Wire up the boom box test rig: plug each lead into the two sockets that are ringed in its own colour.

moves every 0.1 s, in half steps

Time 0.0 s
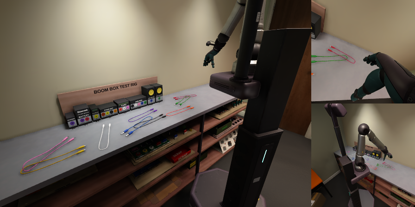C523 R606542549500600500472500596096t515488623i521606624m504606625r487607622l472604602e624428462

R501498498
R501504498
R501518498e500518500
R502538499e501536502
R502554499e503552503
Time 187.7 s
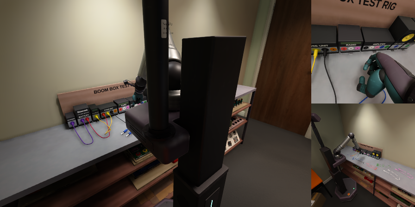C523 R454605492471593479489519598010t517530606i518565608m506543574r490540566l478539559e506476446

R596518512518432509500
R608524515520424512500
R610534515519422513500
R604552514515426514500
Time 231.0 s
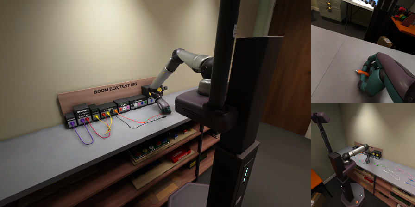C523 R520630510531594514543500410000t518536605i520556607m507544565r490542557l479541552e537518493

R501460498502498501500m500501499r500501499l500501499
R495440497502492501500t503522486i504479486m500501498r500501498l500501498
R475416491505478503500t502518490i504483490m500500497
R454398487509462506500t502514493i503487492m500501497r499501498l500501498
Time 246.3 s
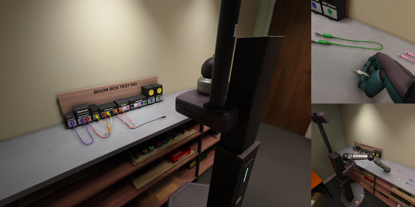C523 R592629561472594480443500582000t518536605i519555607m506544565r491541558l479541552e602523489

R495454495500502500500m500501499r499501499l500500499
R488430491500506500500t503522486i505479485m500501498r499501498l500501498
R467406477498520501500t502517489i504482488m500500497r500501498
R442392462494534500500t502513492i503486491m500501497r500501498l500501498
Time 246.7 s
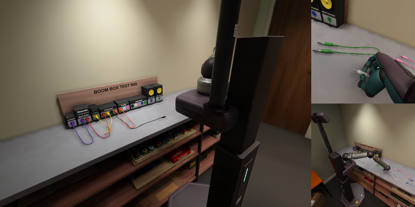C523 R589618559470594482449500586000t518536606i519555608m506545562r490543556l478542551e602512487

R422382450491546502500t502513493m500500499r500501499l500500499
R414378444491550502500t502516490i503484489e455334444
R411380439491552504500t502519488i504482487l500500501e449346435
R406384435491552504500t503521486i505479485m500500501e443358427
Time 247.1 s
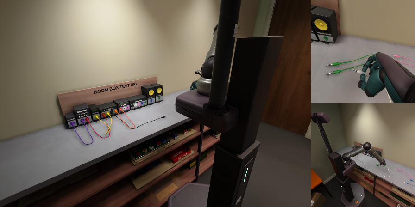C523 R575598551464593487476504597000t518536606i519556608m506545562r490543555l478542550e596484479

R400392434490554506500t504523484i505477482e443372420
R398402433492552506500t504526481i506475479e445390419
R407422440494546507500t504527479i506475477
R419442447495538505500t504527480l501499500
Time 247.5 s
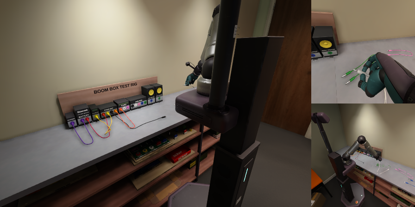C523 R558582541458591495505508600000t518537606i519556608m506545562r490543555l478542551e587464465

R431456455495532505500e482456452
R433462455495528503500e440454461
R430466452495528503500t504526480i506474477
R424466451497530503500t503522484i505477481m500500499l500501500
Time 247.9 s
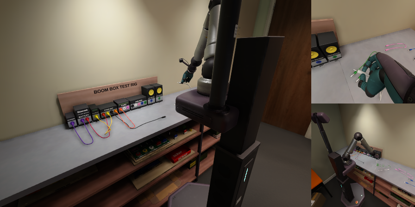C523 R546576534456590500522511597000t518537606i519556608m506545562r490543555l478542551e578456458

R422466452497534505500t503518488i504480485m500501498r500501499l500501499
R423468454498534506500t502514491i503484488
R427472455498532506500t502512493i503486490
R427476457498530506500m500499501
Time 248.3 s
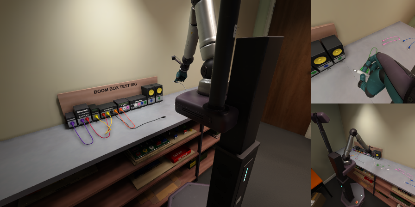C523 R534571526454589507540513591000t518536606i519556609m506546561r490544555l478543550e554450449

R427478457498530506500
R427480455499528504500r500499501l501499501
R427482455499528504500
R427482455499528504500
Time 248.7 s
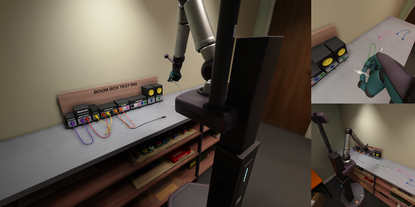C523 R521568520454588514554515583000t518536606i519556609m506545562r490543555l478542551e536449436

R419482453498530506500
R408482448498532506500e424516407
R394484440498536508500e439516411
R380498439496536507500e453516436
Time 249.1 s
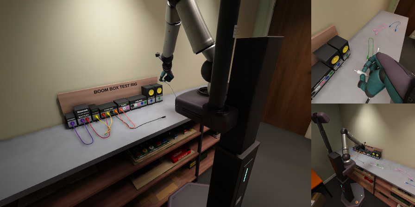C523 R506565511454586522569518570000t518536606i519555608m506545562r490543556l478542551e523451421

R372516438494536509500e462518471
R369544448490528508500e463524515
R375568458485518508500t502516492i504484488m500500501e461532552
R382590470483508510500t502519489i504481485e461542583
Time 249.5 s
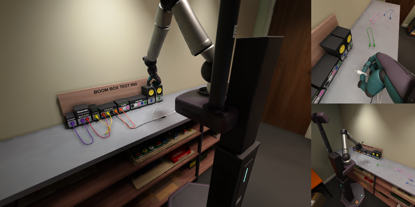C523 R484573503454586524578525558000t518536606i519555608m506545562r490543556l478542551e516455420

R388602478480502511500t502516491i504484488e462550602
R391608481480498511500t502518489i504481485e460562603
R393608481478496511500t503521487i505479483e458572601
R394610480479496509500t503523484i506477480e455582589
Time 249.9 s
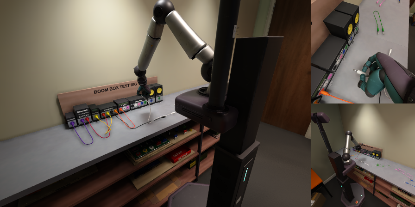C523 R464591499450585514576536555000t518536606i519555608m506545563r490543556l478542551e509465436

R393610481479494509500t504526482i506475478e456592586
R398608485483496510500t504527480i507474476e460598580
R405602493485496510500e460602570
R419592507490496508500t504526481e464600557
